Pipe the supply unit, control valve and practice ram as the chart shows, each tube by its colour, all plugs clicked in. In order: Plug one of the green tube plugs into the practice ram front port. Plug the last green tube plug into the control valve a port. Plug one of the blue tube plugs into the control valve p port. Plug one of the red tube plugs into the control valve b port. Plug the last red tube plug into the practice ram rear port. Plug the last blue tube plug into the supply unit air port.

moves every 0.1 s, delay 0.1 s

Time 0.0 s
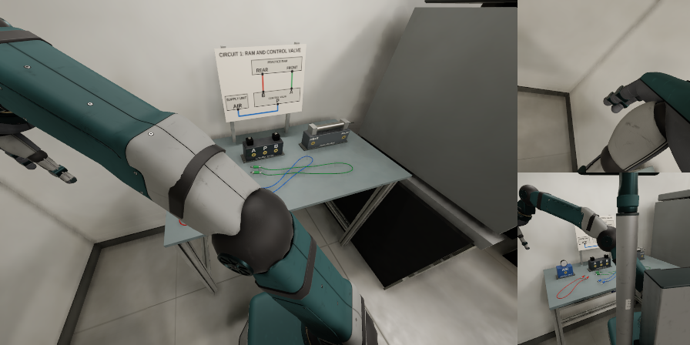C544 R397558313500600499407500538096t515488623i521606624m504606625e498549277

hold
R500497500e500497500
R500490500e500491500
R500482500e500483500
R501476500e499480501
R500473500e495482502
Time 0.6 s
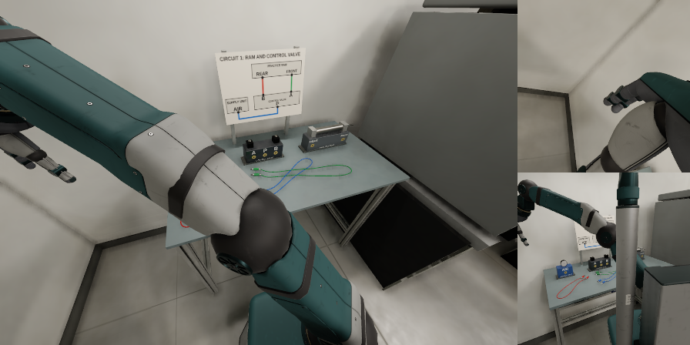C544 R397558313500600499407500538096t515488623i521606624m504606625e498551277

R500475500e496482501
R500479500e500479500
R501481500e503476499
R501486500e506476498
R500495500
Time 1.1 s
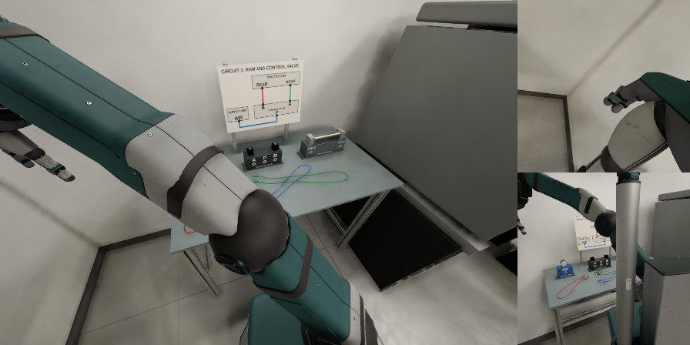C544 R398557313500600499407500538096t515488623i521606624m504606625e497551278

hold
hold
hold
hold
B500500498
B500500491
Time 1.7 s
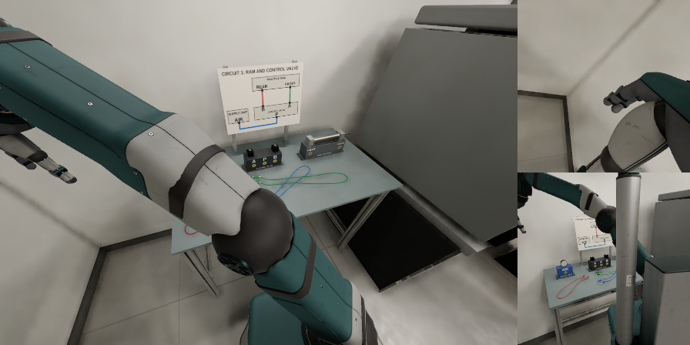C544 R397558313500600499407500538096t515488623i521606624m504606625e498549277

B500500478
R501499501 B500500463
B500500450
R501500501 B500500440
R501500501 B500500432
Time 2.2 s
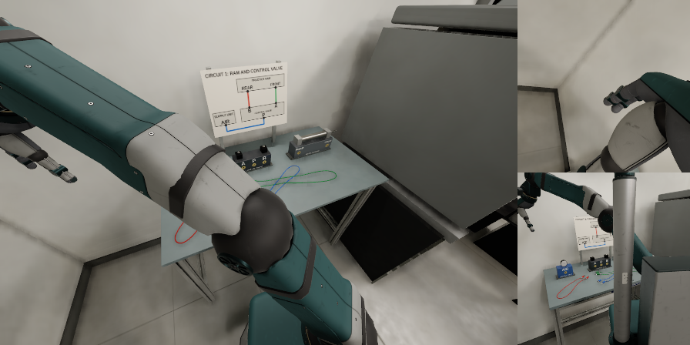C544 R398558313500600499407500538096t515488623i521606624m504606625e498549277

B500500427
B500500424
B500500426
B500500429
B500500435
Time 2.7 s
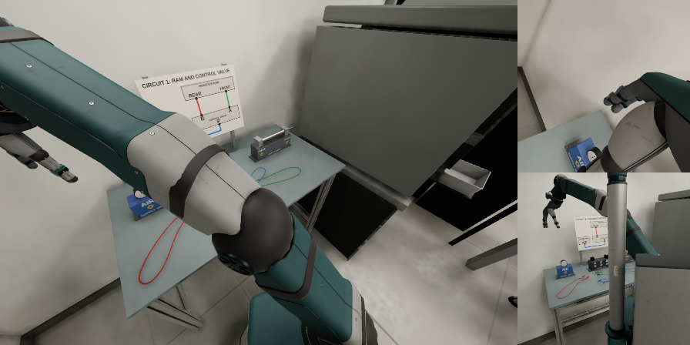C544 R398558313500600499407500538096t515488623i521606624m504606625e498549277

B500500445
B500500457
B500500469
R500500499 B500500483
R499500499 B504500498
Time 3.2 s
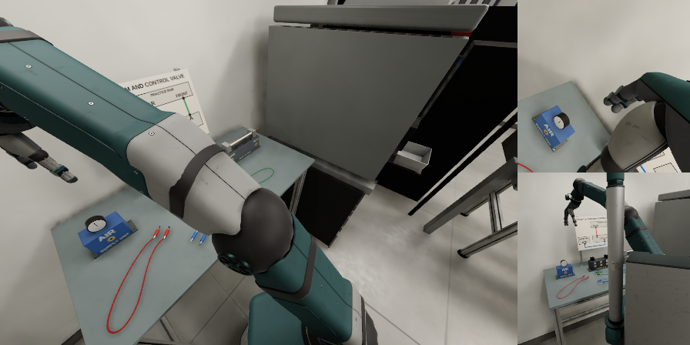C544 R398558313500600499407500538096t515488623i521606624m504606625e498549277

B514500511
R500500501 B528501522
B542501532
R500500501 B552502539
B559502544
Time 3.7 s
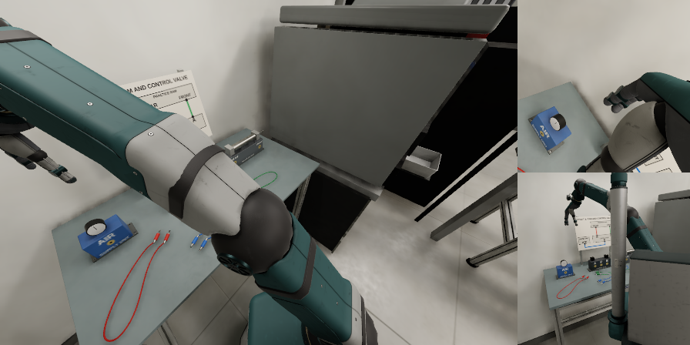C544 R397558313500600499407500538096t515488623i521606624m504606625e498549278

B560503545
B558502544
R500500499 B551502538
B541501530
B527501520
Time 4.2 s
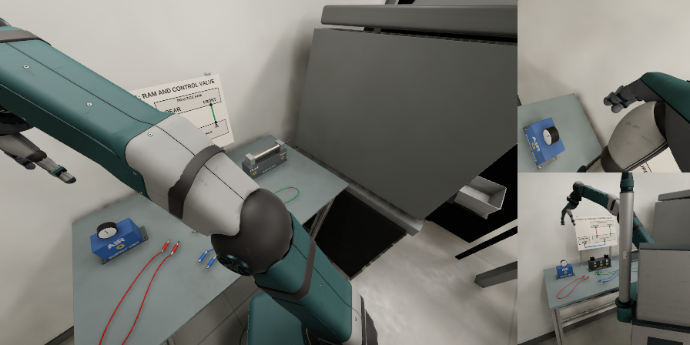C544 R397558313500600499407500538096t515488623i521606624m504606625e498549277

B512500509
R501499499
R501499499
hold
hold
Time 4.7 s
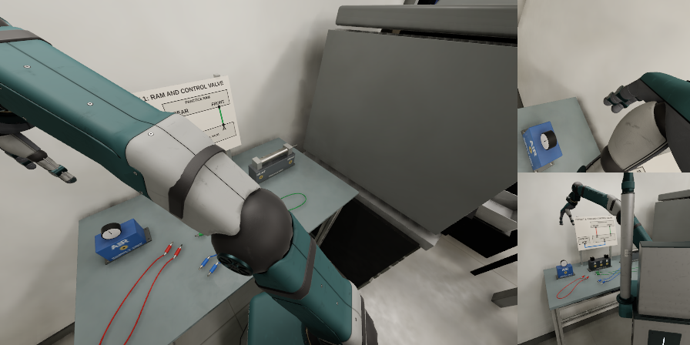C544 R397558313500600499407500538096t515488623i521606624m504606625e498549277

hold
hold
Ri499500500m500495500
Ri497500500m500471496
Ri495500500m501446477
Ri495500500m502447460
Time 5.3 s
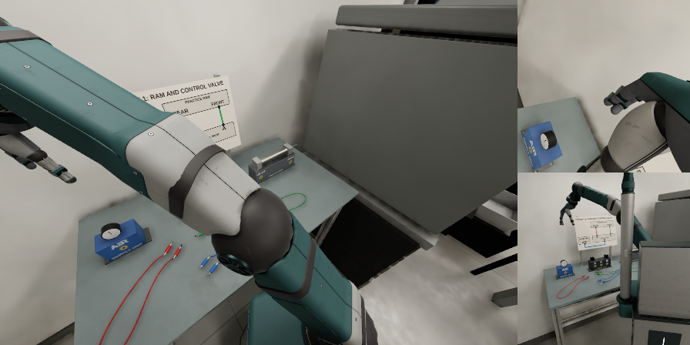C544 R397558313500600499407500538096t515488623i520606624m504597625e498549277

Rm502468455
Rm501489470
hold
Rm500499496
Rt500502501i500496501
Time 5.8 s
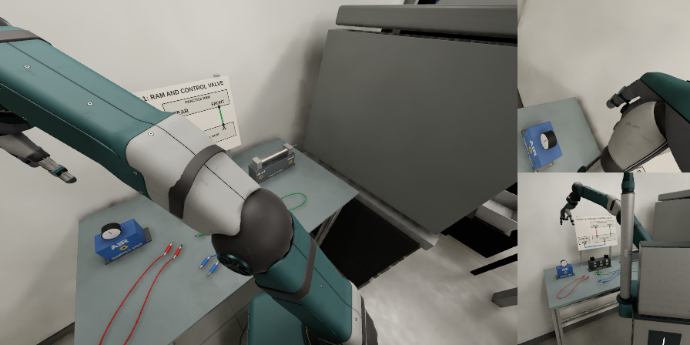C544 R397558313500600499407500538072t515488623i515605624m506544575e498549277

R499504503500501500500t500511502i500483499
R498511508500502501500t500512501i500483498
R498520514499504502500t500513501i500486493
R499528518499505502500i501487484
R501539523499506503500i501489486
